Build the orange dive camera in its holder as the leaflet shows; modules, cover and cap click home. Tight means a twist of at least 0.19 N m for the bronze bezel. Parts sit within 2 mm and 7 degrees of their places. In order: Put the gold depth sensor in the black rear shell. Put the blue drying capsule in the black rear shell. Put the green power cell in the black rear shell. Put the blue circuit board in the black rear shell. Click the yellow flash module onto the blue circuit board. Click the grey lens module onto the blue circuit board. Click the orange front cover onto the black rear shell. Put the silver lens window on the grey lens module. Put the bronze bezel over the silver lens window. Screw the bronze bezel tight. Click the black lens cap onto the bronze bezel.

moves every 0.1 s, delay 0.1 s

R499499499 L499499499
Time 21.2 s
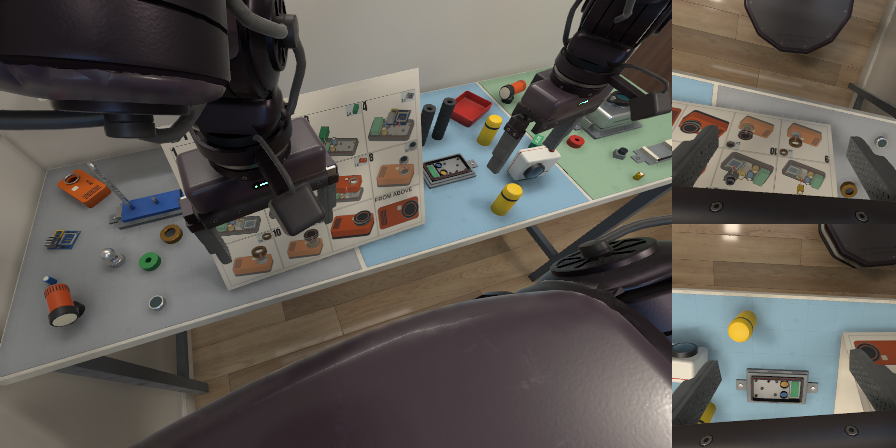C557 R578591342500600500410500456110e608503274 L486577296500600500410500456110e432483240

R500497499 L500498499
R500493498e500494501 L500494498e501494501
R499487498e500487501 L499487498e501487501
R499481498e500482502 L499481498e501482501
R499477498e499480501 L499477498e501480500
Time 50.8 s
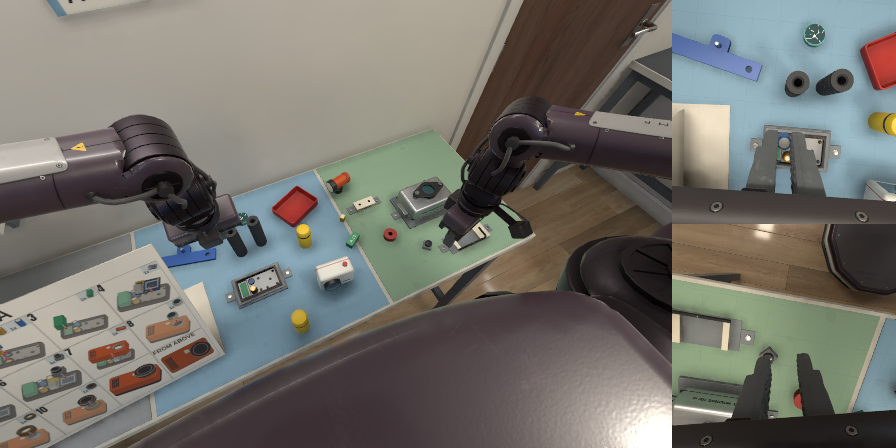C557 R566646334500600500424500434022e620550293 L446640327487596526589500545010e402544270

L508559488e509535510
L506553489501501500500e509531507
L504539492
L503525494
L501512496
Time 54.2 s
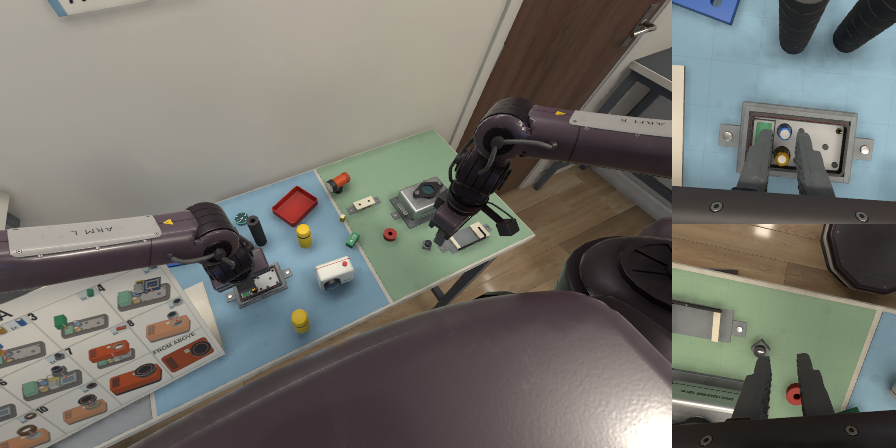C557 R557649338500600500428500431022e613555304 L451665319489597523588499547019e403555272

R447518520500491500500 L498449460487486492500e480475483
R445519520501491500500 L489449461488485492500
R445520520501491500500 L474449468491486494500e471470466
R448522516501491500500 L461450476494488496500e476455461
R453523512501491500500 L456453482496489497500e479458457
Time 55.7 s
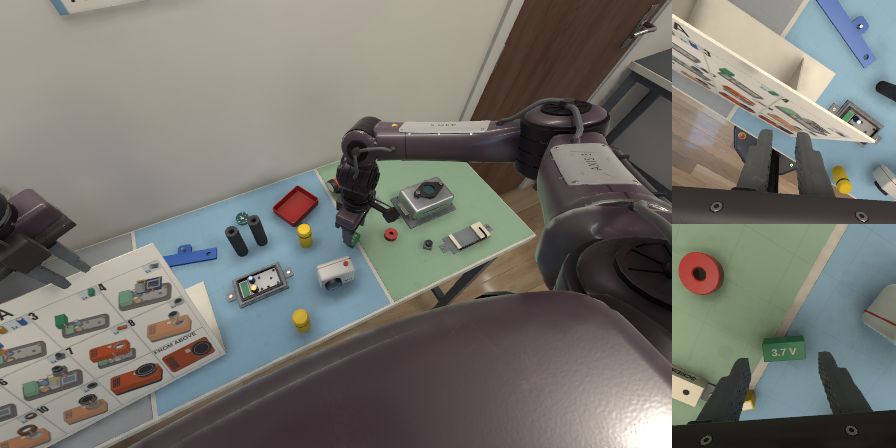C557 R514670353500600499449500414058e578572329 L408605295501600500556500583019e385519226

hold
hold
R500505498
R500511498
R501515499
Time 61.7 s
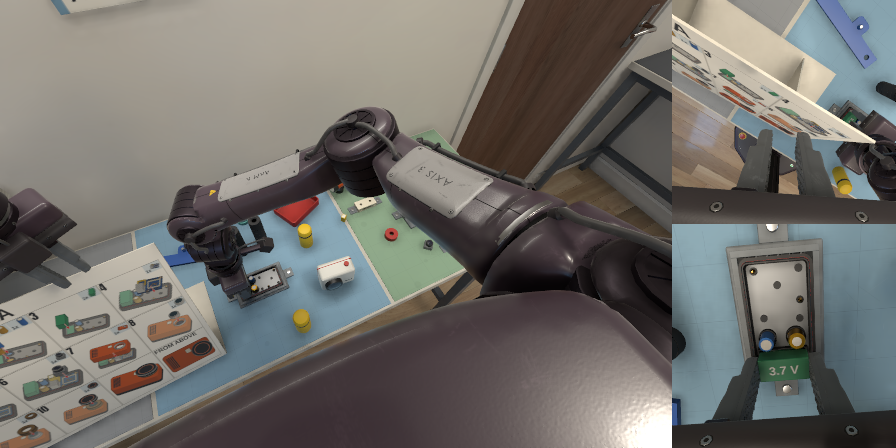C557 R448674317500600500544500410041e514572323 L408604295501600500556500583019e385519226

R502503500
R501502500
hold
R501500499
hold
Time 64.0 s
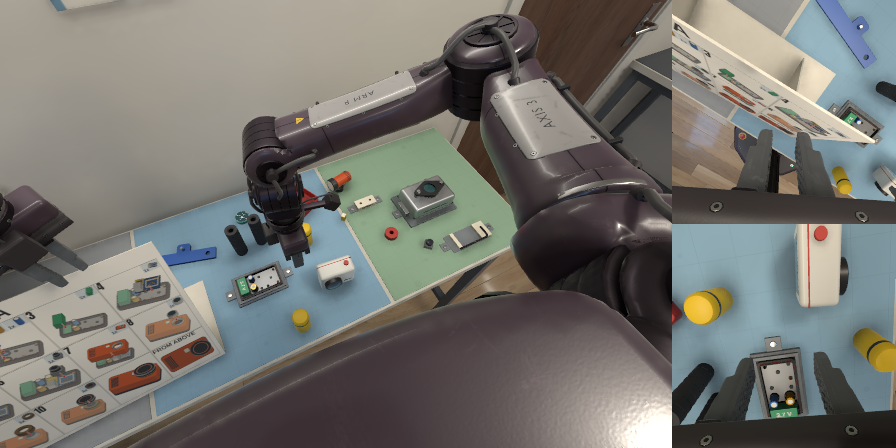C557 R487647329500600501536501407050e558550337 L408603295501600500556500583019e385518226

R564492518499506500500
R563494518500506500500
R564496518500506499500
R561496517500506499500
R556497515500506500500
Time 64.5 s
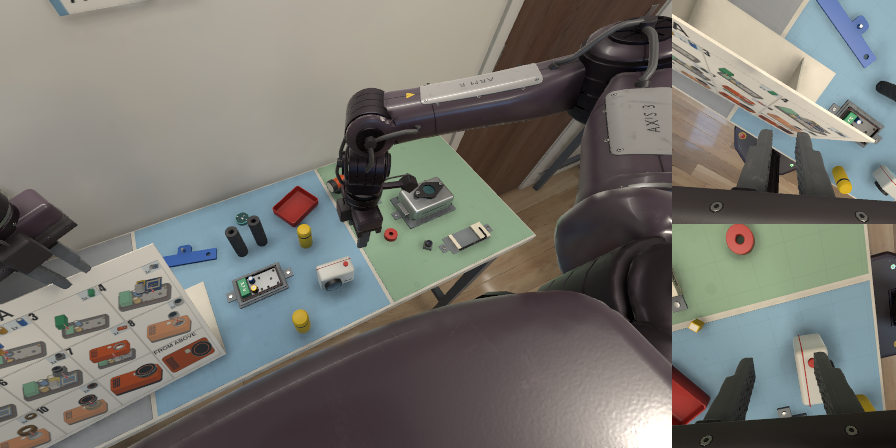C557 R521645339500600500526500403050e592549326 L408605295501600499556500583019e384519226

R546498512500505500500
R532499509500503500500
R518499505500502499500
R507499501
hold
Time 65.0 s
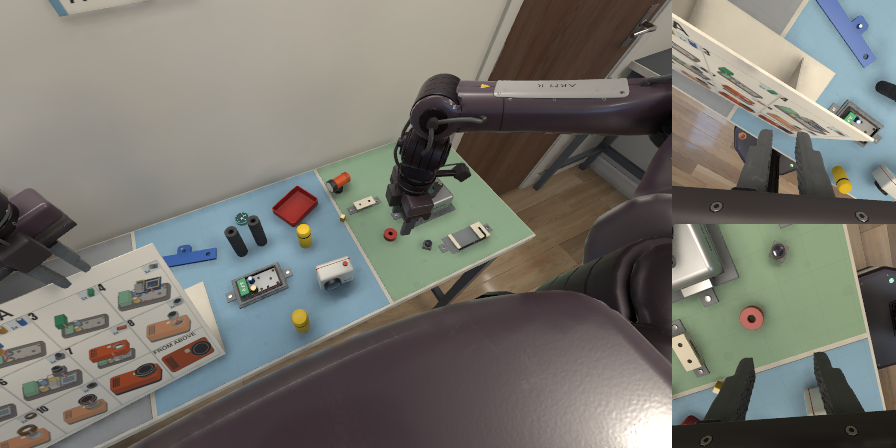C557 R540644345500600500519500402050e603550317 L408604295501600500556500583019e384519227

R499499499
hold
hold
hold
R499499498
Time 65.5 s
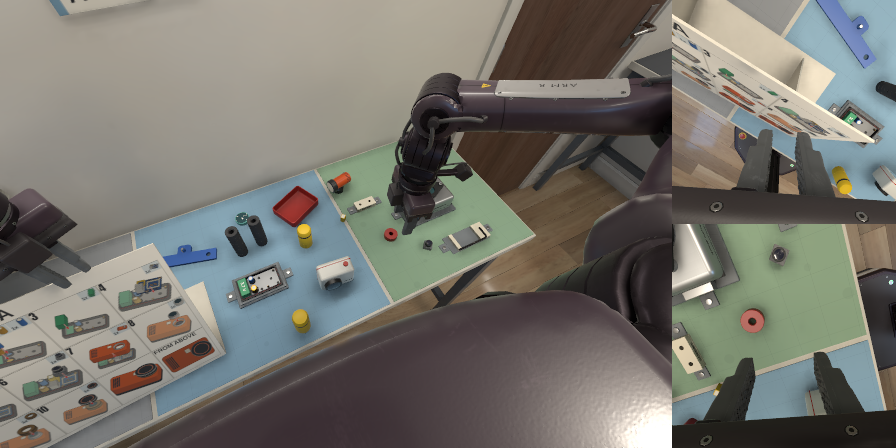C557 R540644345500600500519500402050e603550318 L408605295501600500556500583019e384519226

hold
hold
hold
B501503502
B505511509
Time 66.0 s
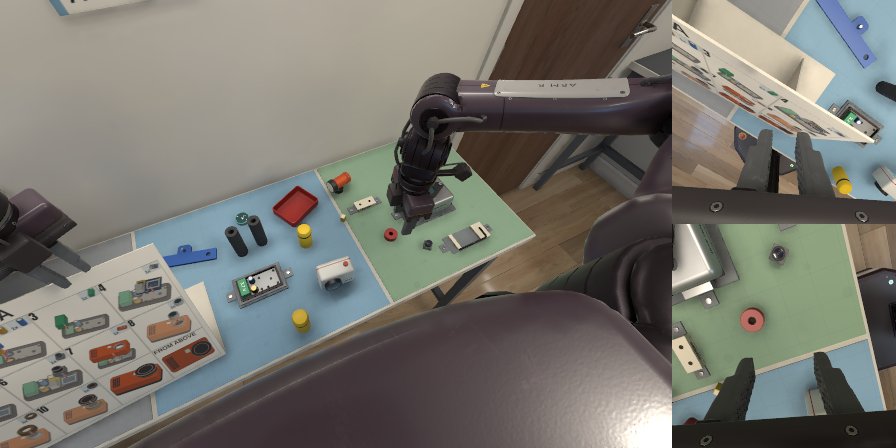C557 R539644345500600500519500402050e603550317 L407604295500600499556500583019e384519227

B510524519
B514536528
B517546535
B520554541
L499499497501500500500 B521558544
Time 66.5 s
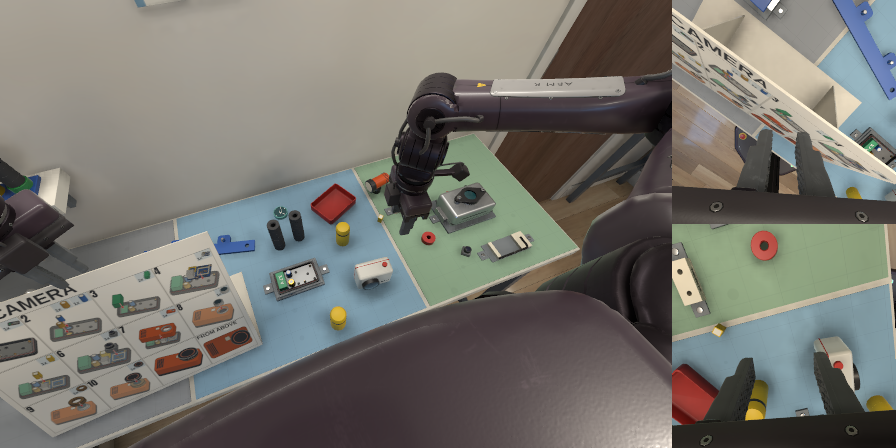C557 R538644344501600500519499402050e601550318 L406605295501600499556500583019e383519225

B521557544
B520554542
B518549538
L503499499 B515541532
B512530524
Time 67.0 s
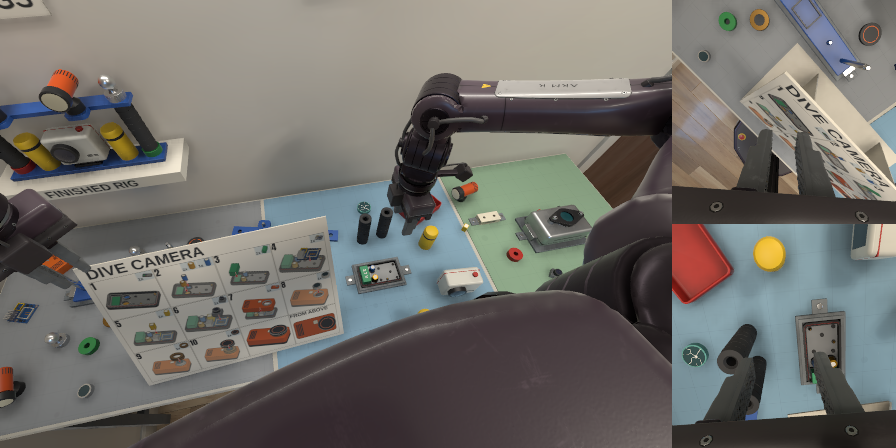C557 R540644345501600500519500402050e604550317 L408605295501600500556499583019e386519226

B508518515
hold
hold
hold
hold
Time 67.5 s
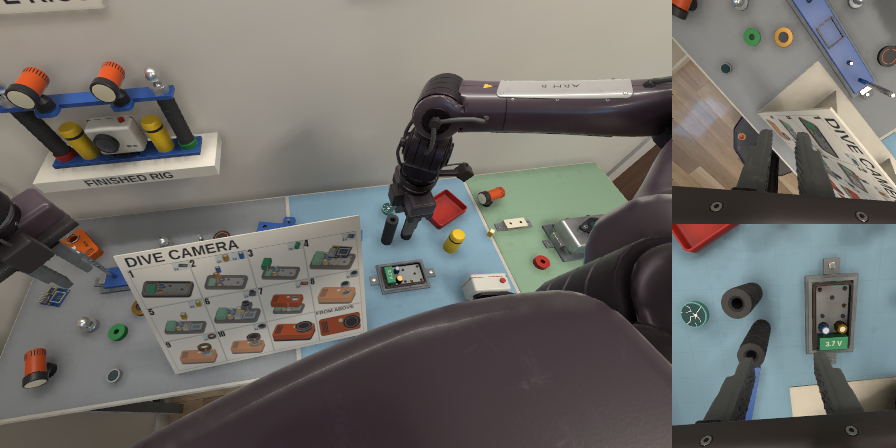C557 R540645345500600500519500402050e602550317 L408604295500600500556500583019e383519226

hold
hold
hold
hold
hold
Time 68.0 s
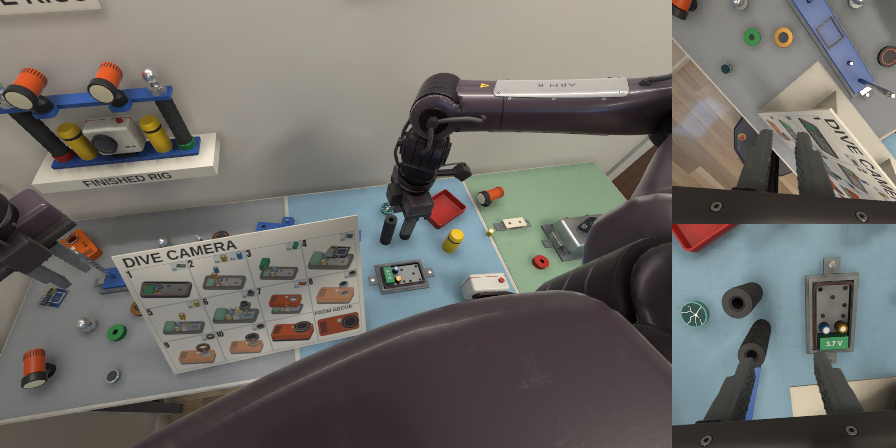C557 R540644345501600500519500402050e603550318 L408605295501600500556500583019e385519226

hold
L492506500500499501517
L480514502500497501500
L469523503501496502500
L460530505502494503500
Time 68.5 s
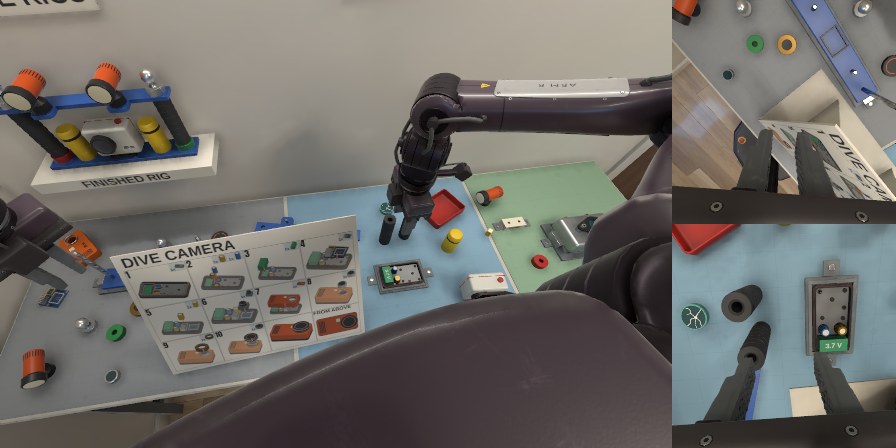C557 R539644345500600500519500402050e602550318 L400610296498600500553501585033e383522226

L454534506503493504500
L451536506503493505500
L450536507503492505500e493526506
L450537507503492506500e493530507
L449537507503492506500e495531509
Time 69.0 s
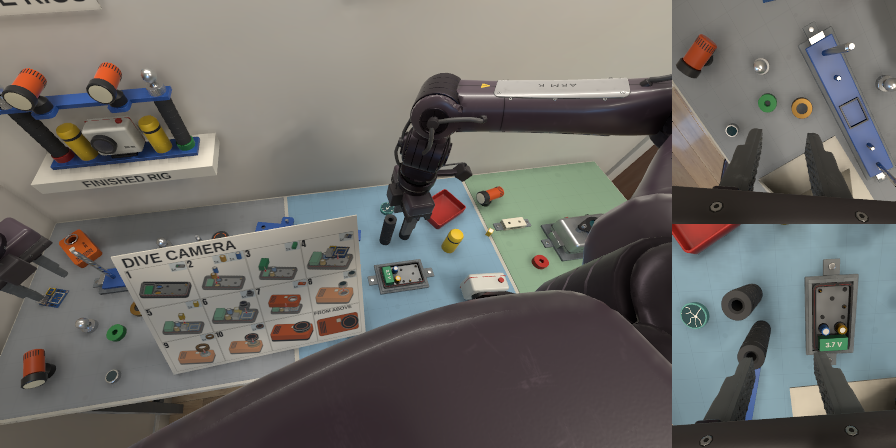C557 R540644345501600500519500402050e603550318 L374631300490599504540501592036e379534228

L449537507503492507500e498528513
L450538507503493508500e500528515
L451538509504493508500e502529518
Re498500503 L453539510504492509500e505533522
L455539511504492511500
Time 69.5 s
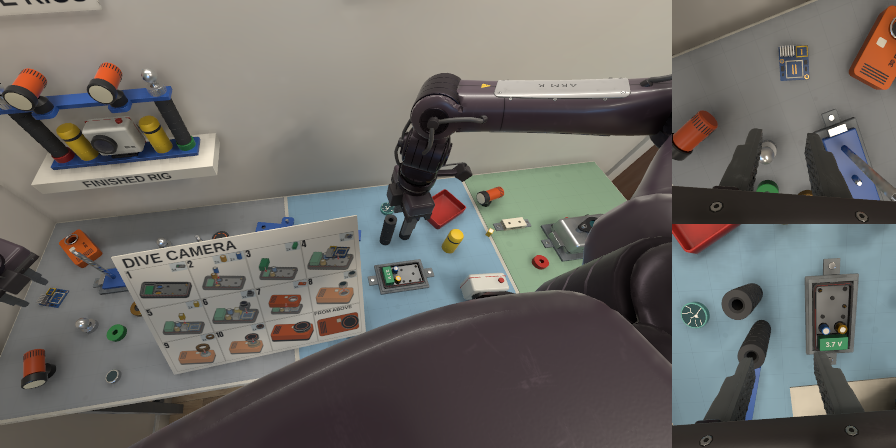C557 R540644345501600500519500402050e603550318 L346652305475597506526501596036e380550236

L459537511503493511500
L465532510503494511500
L475524508503495509500
L485516506502496506500
L494507503
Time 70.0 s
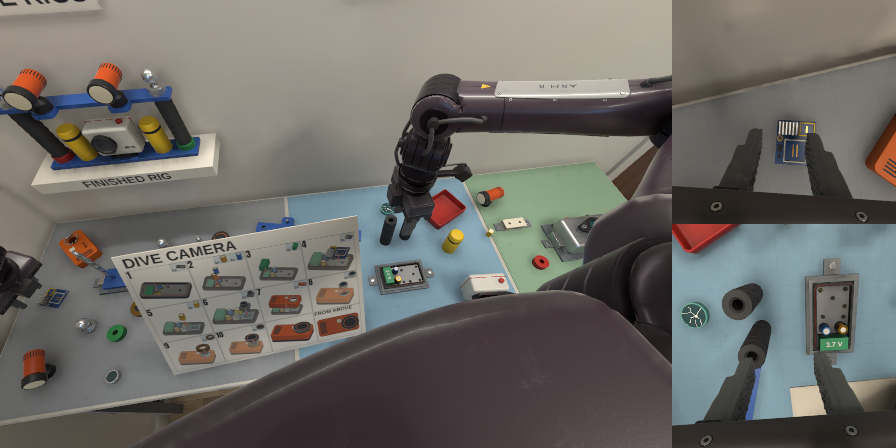C557 R540644345501600500519500402050e603550317 L328669309459591506515501599036e386564248

hold
L501499499
hold
hold
L500505499
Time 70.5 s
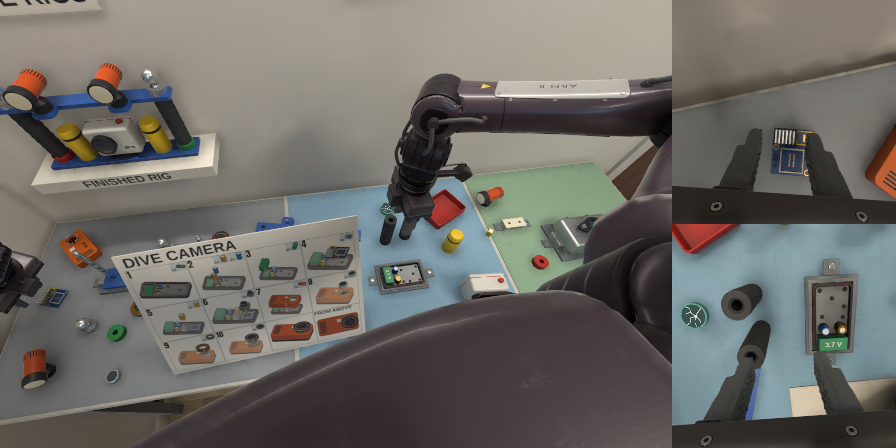C557 R540644345501600500519500402050e603550317 L328669310459591506515500599036e387565249

L499511500
L499514500500501500500
L500515500
L501512499
L501508499
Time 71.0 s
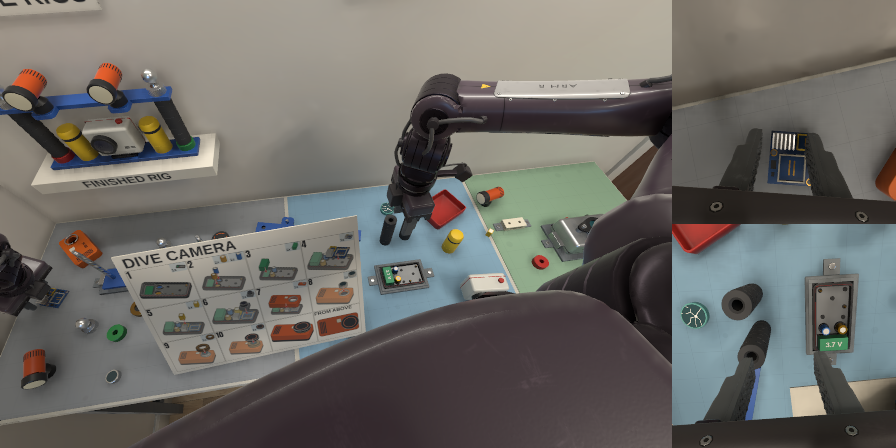C557 R540644345501600500519500402050e603550317 L327677310459591506516500599036e391572253

hold
hold
hold
L501499498500500500479
hold
hold
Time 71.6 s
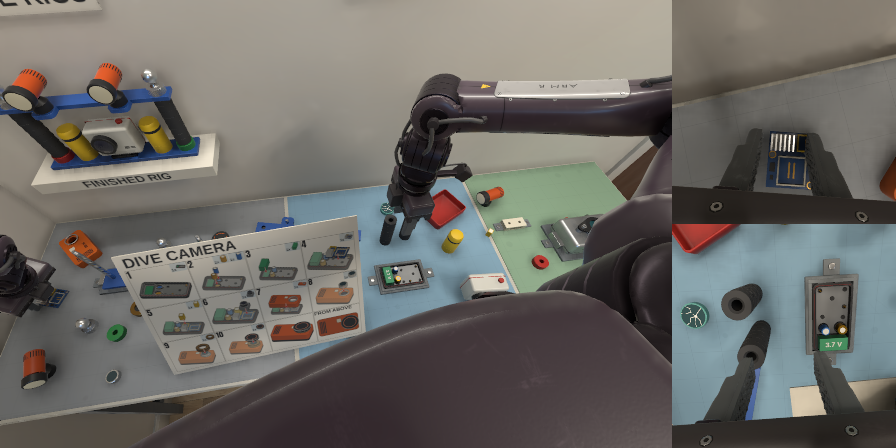C557 R540644345501600500519500402050e603550317 L327678310459591506516500599036e392573254

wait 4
L501498498500500500495
hold
hold
L502499498
hold
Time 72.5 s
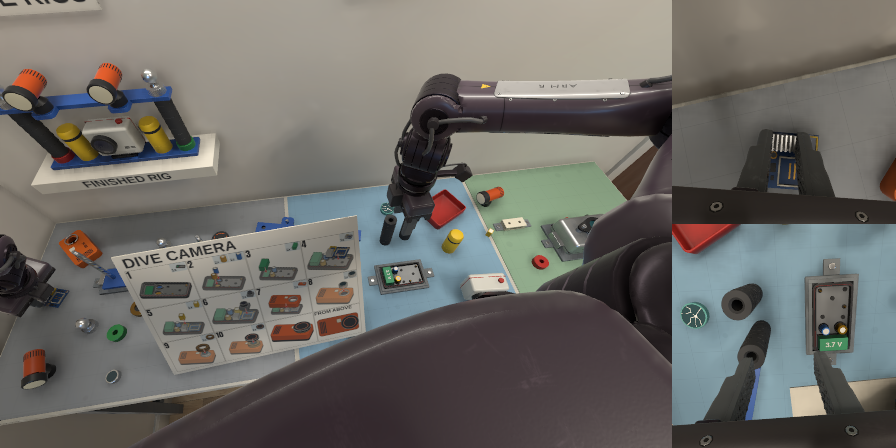C557 R540644345501600500519500402050e603550317 L327678310459591506516500599019e392573254

L501497498500500500490
L502487498500501500500
L505475497501502500500
L511462496501506500500
L519453495500509500500e477466468
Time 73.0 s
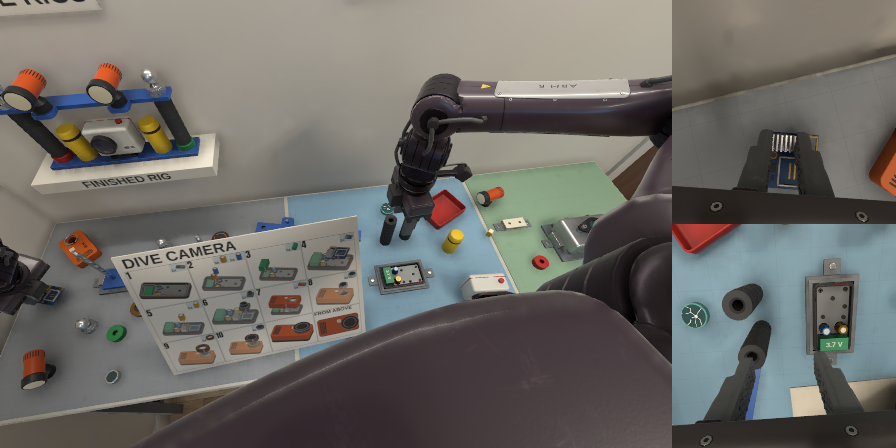C557 R540644344501600500519499402050e603550317 L330668310459591509521500598019e385563246

L526447495500510500500
L533446494500510499500
L539447494499504499500
L543450494499498500500
L545452494499493500500e501478498
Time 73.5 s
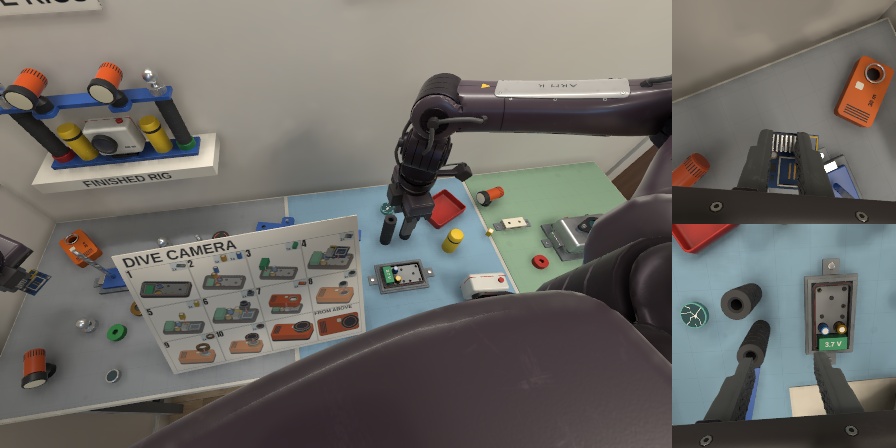C557 R540644345501600500519500402050e603550318 L348640308460591513531500595019e378548230

L547454493499489500500e504476507
L549456493499487500500e508470516
L551457494500486499500e514460523
L552459497499488499500e521453527
L553461502499492500500e528451530
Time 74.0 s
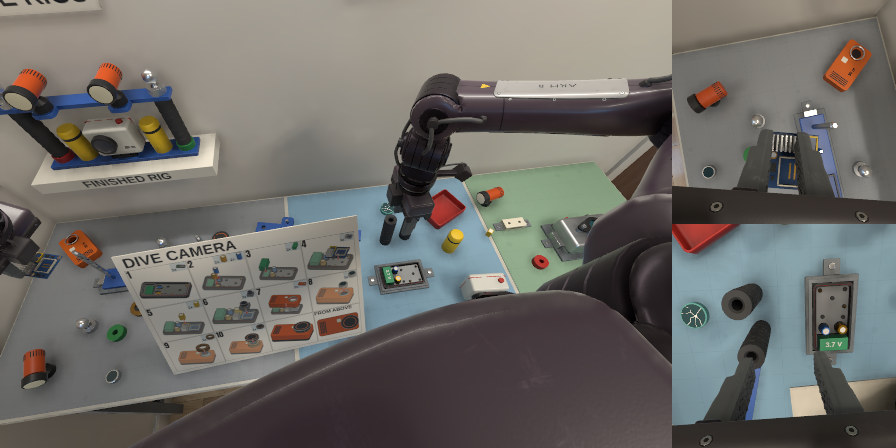C557 R540644345501600500519500402050e603550318 L375616305459591505510499599019e383529236

L555466510499498500500e535451531
L555471517499504499500e541453530
L551479523499511499500e536468526
L545485527500516499500e527484522
L534492524500516499500
